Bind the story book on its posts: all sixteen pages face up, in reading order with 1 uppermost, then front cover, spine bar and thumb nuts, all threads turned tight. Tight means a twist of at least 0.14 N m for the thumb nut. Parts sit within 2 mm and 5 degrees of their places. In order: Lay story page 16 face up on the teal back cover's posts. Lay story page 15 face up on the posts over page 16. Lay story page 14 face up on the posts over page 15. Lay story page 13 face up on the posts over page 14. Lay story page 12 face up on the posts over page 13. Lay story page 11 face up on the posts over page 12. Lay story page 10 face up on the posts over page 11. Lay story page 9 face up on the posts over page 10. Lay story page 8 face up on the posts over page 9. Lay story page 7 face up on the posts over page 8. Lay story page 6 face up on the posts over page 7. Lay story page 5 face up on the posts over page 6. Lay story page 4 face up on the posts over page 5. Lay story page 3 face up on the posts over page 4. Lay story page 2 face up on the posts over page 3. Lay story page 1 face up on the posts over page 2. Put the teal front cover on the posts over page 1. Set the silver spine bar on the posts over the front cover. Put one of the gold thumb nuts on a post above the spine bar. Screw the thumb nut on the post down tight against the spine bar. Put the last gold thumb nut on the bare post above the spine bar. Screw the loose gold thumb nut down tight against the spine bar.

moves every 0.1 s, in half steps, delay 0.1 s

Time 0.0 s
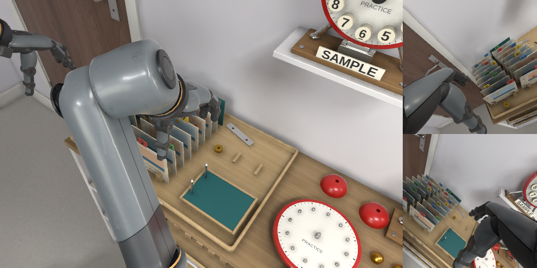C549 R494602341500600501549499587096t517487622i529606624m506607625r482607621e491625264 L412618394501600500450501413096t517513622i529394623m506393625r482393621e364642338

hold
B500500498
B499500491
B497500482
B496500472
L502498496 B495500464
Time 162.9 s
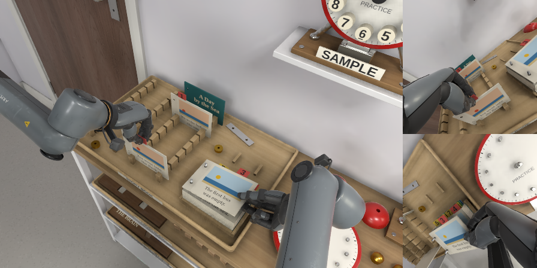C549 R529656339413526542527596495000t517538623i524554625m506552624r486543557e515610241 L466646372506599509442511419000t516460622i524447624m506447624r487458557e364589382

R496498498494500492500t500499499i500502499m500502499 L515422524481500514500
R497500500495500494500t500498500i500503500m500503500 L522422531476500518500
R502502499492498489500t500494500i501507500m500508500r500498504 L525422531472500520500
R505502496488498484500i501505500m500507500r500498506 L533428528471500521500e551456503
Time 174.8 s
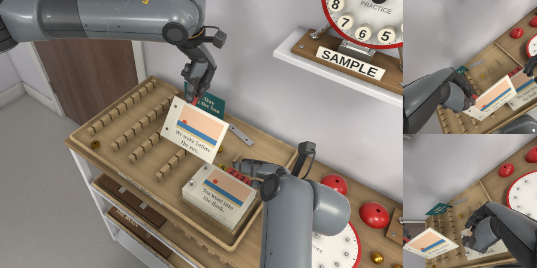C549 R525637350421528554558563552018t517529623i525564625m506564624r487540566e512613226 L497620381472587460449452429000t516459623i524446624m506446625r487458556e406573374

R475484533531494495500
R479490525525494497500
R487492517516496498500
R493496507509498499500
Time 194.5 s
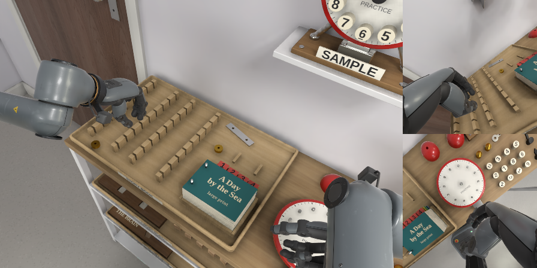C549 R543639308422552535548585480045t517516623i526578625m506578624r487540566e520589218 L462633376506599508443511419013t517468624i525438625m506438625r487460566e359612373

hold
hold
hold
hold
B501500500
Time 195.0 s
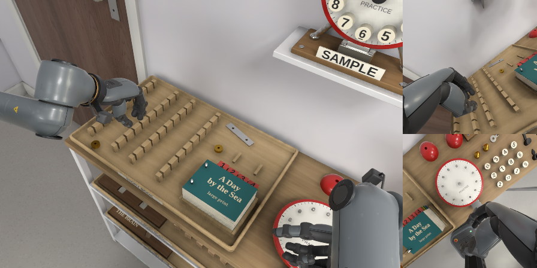C549 R544639307422552534548585480045t517516623i526578625m506578624r487540566e520588217 L462633376506599509443511419013t517468624i525438625m506438625r487460566e359612373

B510500500
B523500500
B534500500
B534500500
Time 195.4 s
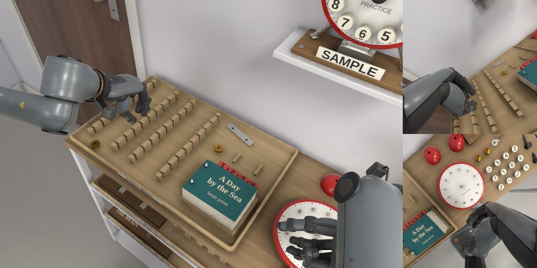C549 R549638313422552534548585480045t517516623i526578625m506578624r487540566e526588224 L467633382507599509443511419013t517468624i525438625m506438625r487460566e365612379

B524500500
hold
hold
hold
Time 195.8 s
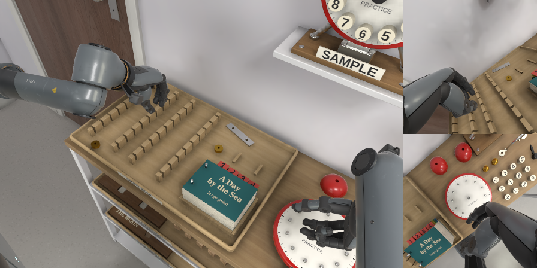C549 R555640320421552534548586480045t517516623i526578625m506578624r487540566e530588229 L473634389506600508443510419013t517468624i525438625m506438625r487460566e369612384

hold
R505504506
hold
hold
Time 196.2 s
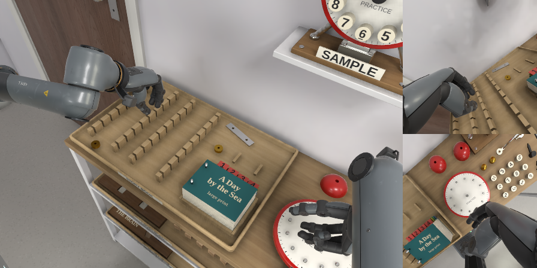C549 R554639318422552534548585480045t517516623i526578625m506578624r487540566e529588228 L472633387506599508443510419013t517468624i525438625m506438625r487460566e369612384

hold
hold
hold
L520512508498502501500t500504500i500496500m500496499
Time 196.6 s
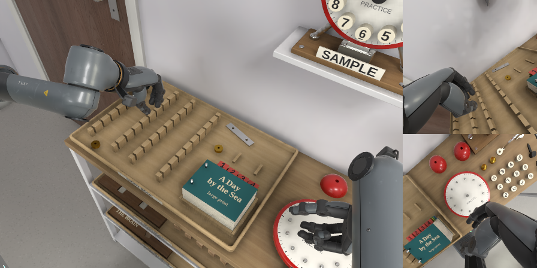C549 R553638318422552534548585480045t517516623i526578625m506578624r487540566e530588228 L471633387506599509443511419013t517468624i525438625m506438625r487460566e369612384

L540522511498504501500
L558530512498508501500m500497500
L571538516498510501500
L583544519497510502500t500501500
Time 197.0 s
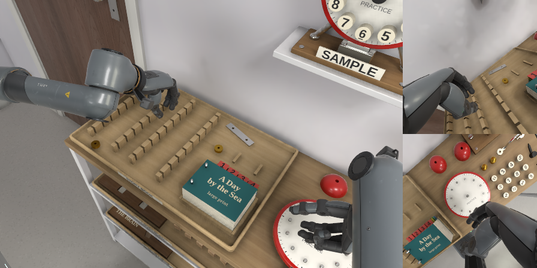C549 R553638318422552534548585480045t517516623i526578625m506578624r487540566e530588228 L483639390505600507438509422021t517471624i525434625m506434625r487460566e378614383

L591548521497510502500
L594548521497510502500
L592548522497512502500e576492489
L592548522498512501500e578488486
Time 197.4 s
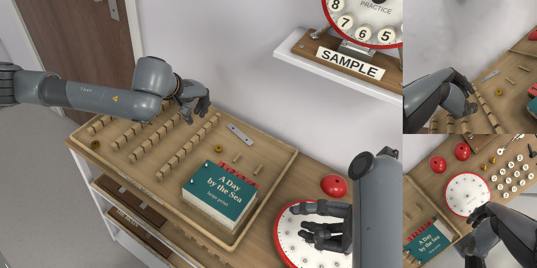C549 R554639318422552534548585480045t517516623i526578625m506578624r487540566e530588228 L501649394503600504433505426021t517472624i525434625m506434625r487460566e391614382

L592548522498510501500
L591548521498510501500
L590548522497512500500
L580542519497510500500
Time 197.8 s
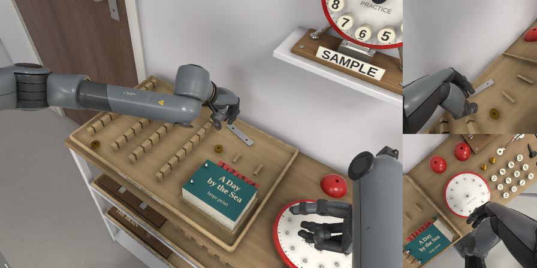C549 R553639318422552534548585480045t517516623i526578625m506578624r487540566e530588228 L521659398501600502427502432021t517472624i525434625m506434625r487460566e409611377

L565534515498508501500
L548524512500506500500
L531516509500504500500
L516508506
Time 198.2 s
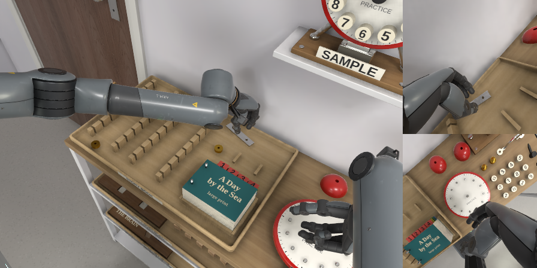C549 R554639318422552534548585480045t517516623i526578625m506578624r487540566e530588228 L534666401499600500423500436021t517472624i525434625m506434625r487460566e426606367

L506502501
L500502500
hold
L500500500
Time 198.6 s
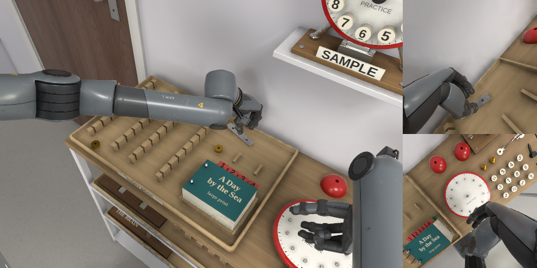C549 R553639318422552534548585480045t517516623i526578625m506578624r487540566e530588228 L536667402499600500423500436021t517472624i525434625m506434625r487460566e430605363

hold
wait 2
L501512502
L504524505500502500500
L502528503
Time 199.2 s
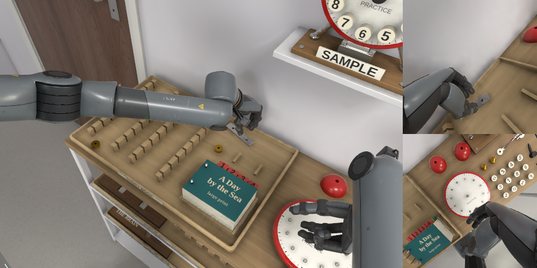C549 R553638318422552534548585480045t517516623i526578625m506578624r487540566e530588228 L536669402499600500423500436021t517472624i525434625m506434625r487460566e431605363

L500528500
L500528500
L498522501
L500514500
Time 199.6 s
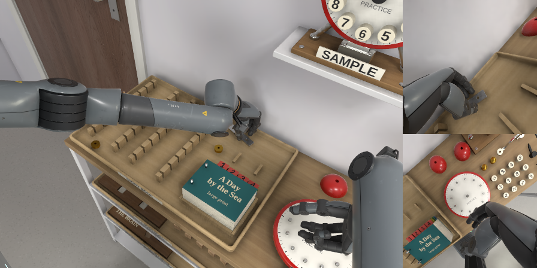C549 R553639318422552534548585480045t517516623i526578625m506578624r487540566e530588228 L536675402499600500423500437021t517472624i525434625m506434625r487460566e435605357

L500510500
L500506500
hold
hold
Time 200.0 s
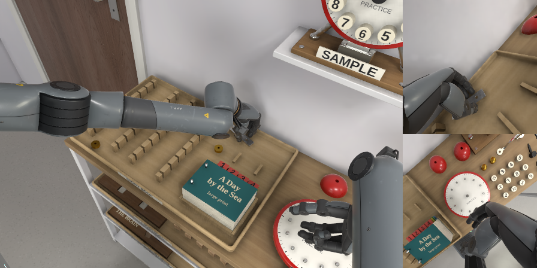C549 R553638318422552534548585480045t517516623i526578625m506578624r487540566e530588228 L536676403500600500422500437021t517472624i525435625m506435625r487460566e437604354

Lt500497500i500502500m500503500
L497504500t500495500i500504500m500505500
Lm500506500
L498504501t500494500i500505500m500506500
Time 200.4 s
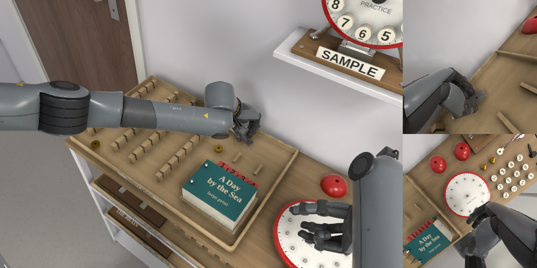C549 R553639318422552534548585480045t517516623i526578625m506578624r487540566e530588228 L536676402500600500422500437018t516471624i525437625m506437625r487460566e436605354

Lt500499499i500505500m500500499
Lt500497499i500501500m500502499
Lt501490498i500502499m500505498r500500499
Lt501490498r500500498
Lm500504499r500500497
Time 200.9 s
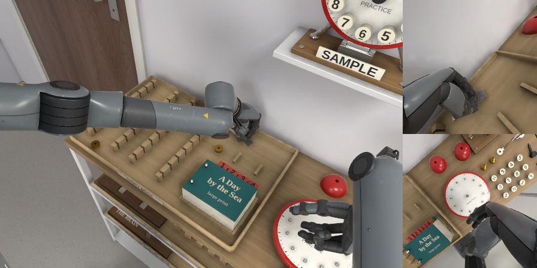C549 R553638318422552534548585480045t517516623i526578625m506578624r487540566e530588228 L536676402500600500422500437014t516470624i525439625m506440625r487460566e436605355

L500500500i500502499
L500496500i500502499r500500498
L498490501t501495499i500502500m500503499
L497480500t501494499i500502500r500499498
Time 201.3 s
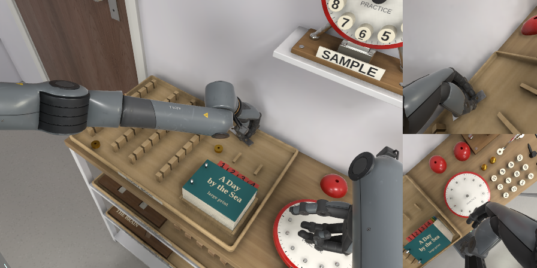C549 R553639318422552534548585480045t517516623i526578625m506578624r487540566e530588228 L536675402500600500422500437007t517465623i525441624m506441625r487459563e436605355

L493478490499506498500t501494498m500505498
L486480481499514498500t501493497i500502499r500499498
L479478474500522500500t501492497i500502499m500506497e445514554
L473472465500528500500t501491497r500500498
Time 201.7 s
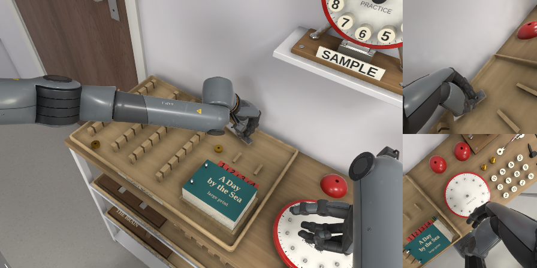C549 R553639318422552534548585480045t517516623i526578625m506578624r487540566e530588228 L534671399500600500418500442006t517464623i524443624m506441625r487458561e425608366

L468468459500532500500t501490497i500503499m500507497
L466464453498536501500t501489497
L465464451498536501500t502488496i500504499m500508496r500499499
L465464451498536501500t502487496r500499498
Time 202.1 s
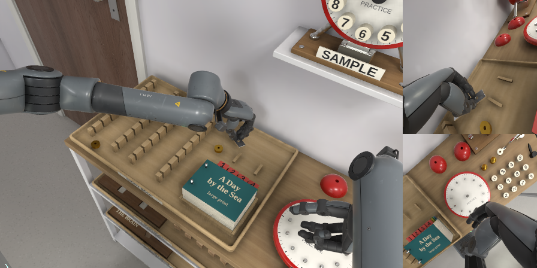C549 R553639318422552534548585480045t517516623i526578625m506578624r487540566e530588228 L528665392500600501408500461006t516464623i524443623m506441625r487458559e415610374

L466464453498536501500t502486495i500505498m500509496
L466464453498536501500
L465466451498536501500e467482526
L468464452498538501500
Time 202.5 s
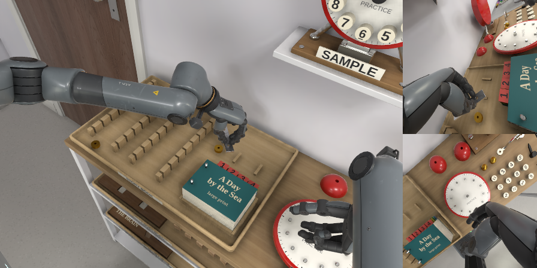C549 R553639318422552534548585480045t517516623i526578625m506578624r487540566e530588228 L519656380500600501400500490006t516464623i524443623m506441625r486458558e404608382

L468464452498538501500
L466464453498536501500
L466464453498536501500
L468462452498536501500
